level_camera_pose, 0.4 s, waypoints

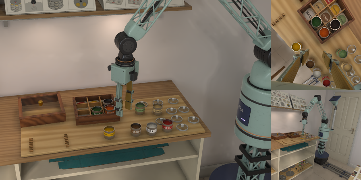R -33 947 1580, -1 100 0, 53 0 85, 65. Camera 1066, 1 47 88, 100 -2 0
R492737645499600500553500585065

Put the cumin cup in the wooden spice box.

R506740629500600500553500585065
